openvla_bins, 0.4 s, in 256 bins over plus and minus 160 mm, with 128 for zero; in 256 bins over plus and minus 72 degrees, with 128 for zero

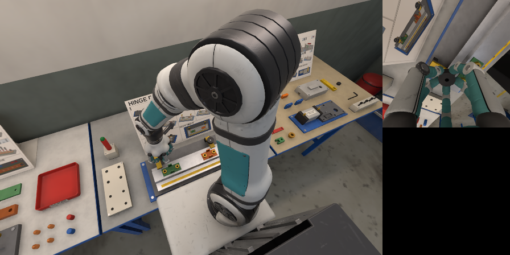R -136 124 756, 1 56 83, 4 82 -56, 30, tips 0 -21 146, 22 -7 146, 14 20 146, -13 19 146, -20 -7 146. Base. Head -23 55. Camera 818, 0 -57 -82

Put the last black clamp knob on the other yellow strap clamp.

112 145 124 128 102 91 25 128 128 128 128 128 128 128 128 128 128 128 128 128 128 128 128 128 128 128 128
